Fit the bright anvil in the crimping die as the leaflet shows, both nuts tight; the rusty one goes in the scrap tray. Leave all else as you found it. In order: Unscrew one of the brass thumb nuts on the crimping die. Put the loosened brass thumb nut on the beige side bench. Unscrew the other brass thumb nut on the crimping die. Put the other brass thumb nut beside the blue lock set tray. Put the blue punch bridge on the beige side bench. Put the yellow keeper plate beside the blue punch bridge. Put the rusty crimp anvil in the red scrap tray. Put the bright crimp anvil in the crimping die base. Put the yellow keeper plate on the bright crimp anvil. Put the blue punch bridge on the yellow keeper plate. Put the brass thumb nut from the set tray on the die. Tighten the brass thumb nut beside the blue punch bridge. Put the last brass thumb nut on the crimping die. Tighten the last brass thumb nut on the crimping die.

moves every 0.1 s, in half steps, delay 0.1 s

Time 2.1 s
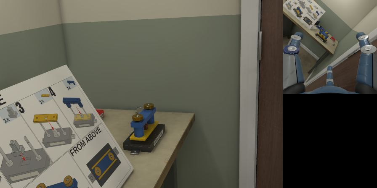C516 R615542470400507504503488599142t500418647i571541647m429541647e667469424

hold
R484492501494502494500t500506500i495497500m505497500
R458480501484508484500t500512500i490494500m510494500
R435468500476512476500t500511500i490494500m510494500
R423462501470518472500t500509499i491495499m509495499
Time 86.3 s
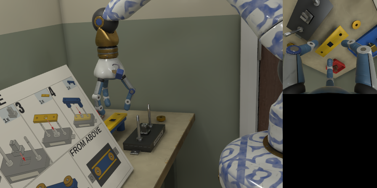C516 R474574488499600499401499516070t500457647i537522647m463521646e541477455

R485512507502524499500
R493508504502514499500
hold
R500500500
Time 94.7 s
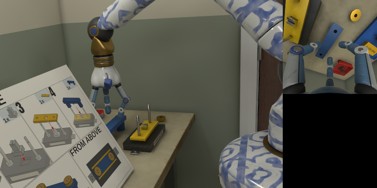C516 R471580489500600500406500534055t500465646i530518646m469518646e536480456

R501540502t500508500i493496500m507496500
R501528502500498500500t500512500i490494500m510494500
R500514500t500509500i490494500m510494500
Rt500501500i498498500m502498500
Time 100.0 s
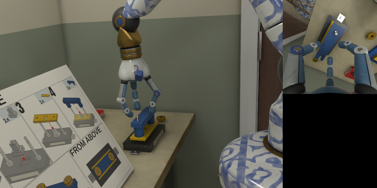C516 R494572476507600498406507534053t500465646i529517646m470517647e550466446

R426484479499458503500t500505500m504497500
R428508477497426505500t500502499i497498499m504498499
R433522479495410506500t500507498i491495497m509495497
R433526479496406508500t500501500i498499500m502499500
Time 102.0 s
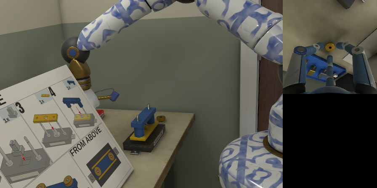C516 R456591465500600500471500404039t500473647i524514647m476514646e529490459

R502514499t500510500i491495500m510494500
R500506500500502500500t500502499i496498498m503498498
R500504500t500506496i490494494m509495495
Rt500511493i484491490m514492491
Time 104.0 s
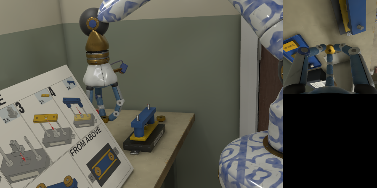C516 R472572465499600501535501406024t500480646i517510646m482510646e545477459

R552476498499460498500e548480506
R552480500499460498500
R552482500497460499500
R554486500497460499500
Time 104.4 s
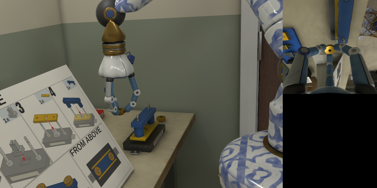C516 R483567464500600501561501421024t500480646i517510646m482510646e556472460

R552490498499464498500
R544498499500468500500
R529502499500478500500i487490492m514494493
R515502500499490498500
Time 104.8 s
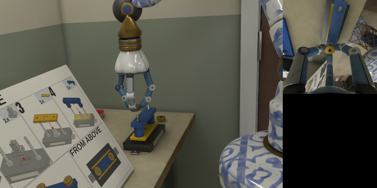C516 R493566464499600500579501439024t500480646i517510646m482510646e566468459

hold
hold
hold
hold
hold
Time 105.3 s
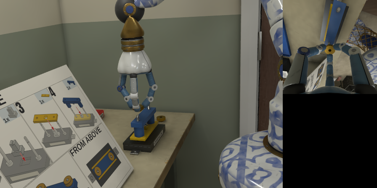C516 R494566464500600500581500441024t500480646i518509646m483510645e567468459

hold
R498504501
R494512502t500511495i486492493m512493494
R494516502498498501500
R498514501
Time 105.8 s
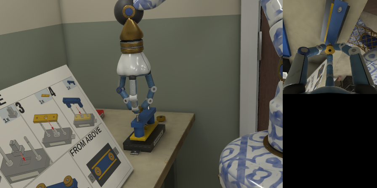C516 R493567464500600500581500441024t500480646i518509646m482510645e566469460

R500512500
R500508500
R500506500
R500504500
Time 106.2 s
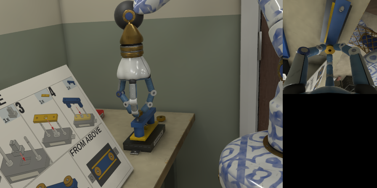C516 R493570464500600499581500441024t500480646i517510646m482509645e565470461

R500504500
R500504500
hold
hold
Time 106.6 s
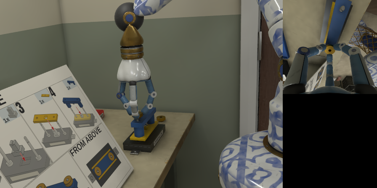C516 R493571464500600499581500441024t500480646i517510646m482509645e565470461

R500500500
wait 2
R500504500t500513494i483490491m516492492
R500506500t500514493i483489490
R500508500m517491491
R500506500500508500500
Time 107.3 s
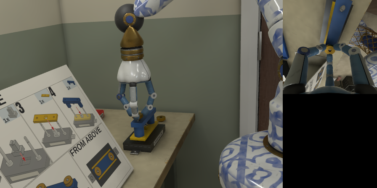C516 R493572464500600499581500442024t500480645i517510646m482510645e564471462

R500504500502546499500
R500504500502588499500i482489490
R499504498500610500500
R500502500500616500500
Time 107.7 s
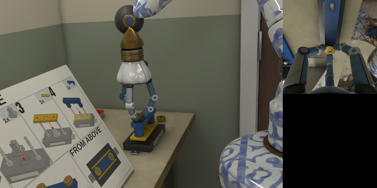C516 R493572464500600500559500419024t500481645i518509646m483510645e563469458

R500502500500616500500
R500502500500616500500
R500502500500616500500
R500502500499616498500
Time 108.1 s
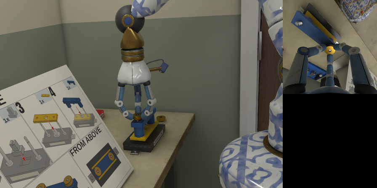C516 R493572464500600500480500402024t500481645i518509646m483510645e560465450

R500504500499614498500
R500502500500616500500e488494481
R499502498500614500500
R500504500500616500500i482490490m515490492
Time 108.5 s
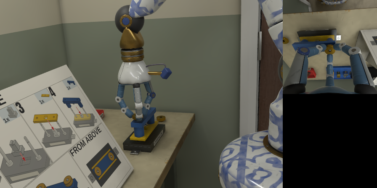C516 R493572464500600500414500449024t500480645i518509646m483510645e557463445

R498502501500616500500
R498502501500614500500
R498502501499614498500
R498502501499614498500
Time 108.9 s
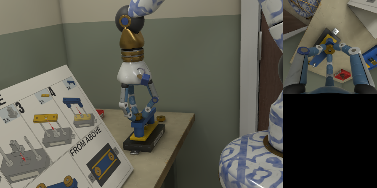C516 R493573464500600500405500530024t500480645i517509645m482509645e554461440

R498502501500614500500
R500502500500614500500
R500502500500614500500
R498502501500614500500
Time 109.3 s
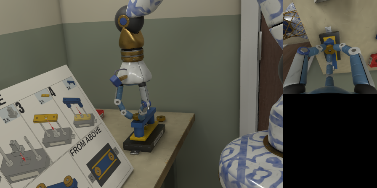C516 R493573464500600500458500591024t500480645i517509645m482509645e552461436

R498502501500614500500e493500490
R498502501500614500500
R500502500499616498500i484490491m517492491
R500502500499614498500t500511496i488492494m513494494
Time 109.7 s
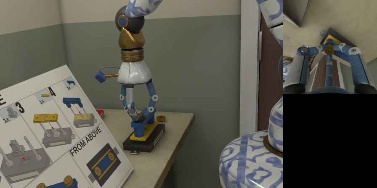C516 R493573464500600500539500592024t500480645i516510645m482509645e550461433

R498504501500614500500t500504499i496497498m505497498
R498502501500608500500t500499500i500501500m499500500
R500502500500570500500t500498500i501500500m499500500
R500504500500522500500t500498500i501500500m499500500
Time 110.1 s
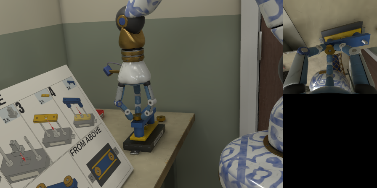C516 R493573464500600499594501535026t500480646i518510646m481510646e548461430

R499502498502460499500t500498500i501501500m499500500
R499500498502414499500
R500500500500392500500
R501500502500386500500
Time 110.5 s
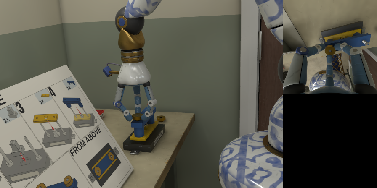C516 R493573464500600500585500552030t500477646i519512646m479511646e548461430

R500500500500386500500e513502521
R500500500500386500500t500499500i502500500m499500500
R501500502500388500500m499501500
R500500500500388500500t500499500i502501500
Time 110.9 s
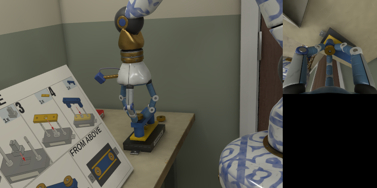C516 R493573464500600500518500598031t500476646i520512646m479511646e551461434

R499500498498386501500t500498500i502501500m499502500
R500500500498386501500t500498501
R501500502500388500500i501501501
R500498500501388502500m499501501
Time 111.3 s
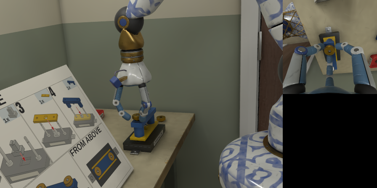C516 R493573464500600500439500580035t500474646i522513646m478512646e552461437

R500498500500388500500e514504523
R500500500500388500500
R500502500500386500500
R499500498500388500500
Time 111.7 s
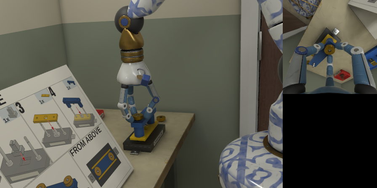C516 R493573464500600501400500509037t500474647i523513647m477513647e555462441

R500500500500388500500
R503500501498386501500
R502500499498386501500e516510531
R500500500500386500500
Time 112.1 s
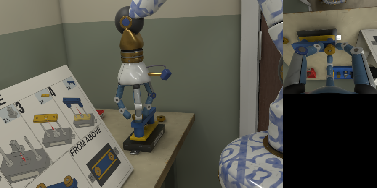C516 R493573464500600500426500433037t500474647i523513647m477513647e557463446

R500500500500388500500
R500500500500386500500
R500500500501388502500
R500500500501388502500t500503500i497498500m503498500e518518538
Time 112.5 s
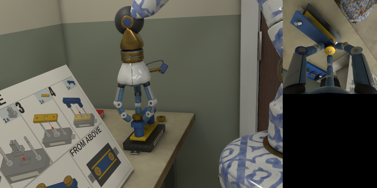C516 R493573464500600500501500400037t500474647i523513647m477513647e560466452

R502500499500386500500t500505500i495497500m505497500
R500500500498394501500t500505500m505497500
R500500500500430500500t500501499i499499499m502499499
R500500500500472500500t500505498i493496497m507496497
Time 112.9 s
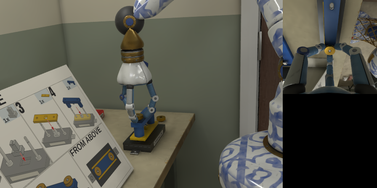C516 R493573464500600500573500432029t500478647i519511647m480511647e563470460

R500500500500494500500t500511496i486492493m514492493
Rt500511496i486491493m514492493
Ri486492493
hold
R500498500500508500500m514493493
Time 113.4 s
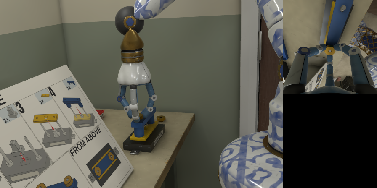C516 R493573464500600500581500441024t500480646i517510646m482510646e564471462

R500498500500546500500t500510495i486491492
R500500500500588500500t500511495m514492492
R499500498500608500500i484491492m515490492
R500498500500614500500t500513494i482490490m517489490
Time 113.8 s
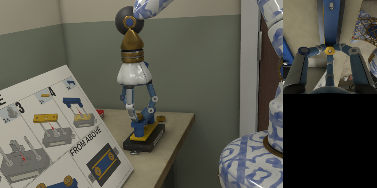C516 R493573464500600500558500419024t500480646i517510646m483510646e563469458

R500498500500614500500t500514493i481490489
R500498500499612498500
R500498500499614498500
R500498500500614500500
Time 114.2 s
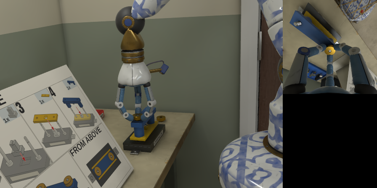C516 R493573464500600500479500402023t500480646i517510646m483510646e559465450

R500498500502612499500e488492476
R500498500499612498500
R500498500500614500500
R500498500500612500500
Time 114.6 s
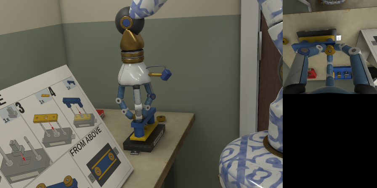C516 R493573464500600500413500450023t500480646i517510646m483510646e556463445

R500498500500614500500
R498498501500614500500
R498498501500612500500
R498498501499612498500
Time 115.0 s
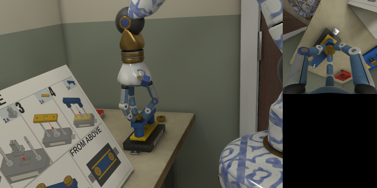C516 R493573464500600500405500531023t500480646i517510646m483509646e554462440

R500498500499612498500
R500498500500614500500
R500498500500614500500
R498498501500614500500e494498489
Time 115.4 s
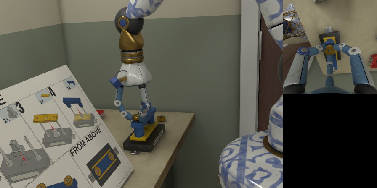C516 R493574464500600500458500591023t500480646i517510645m483509646e551461436

R498498501500612500500
R500498500500612500500
R497498499500614500500
R498498501499614498500t500511495i486493493m514492493
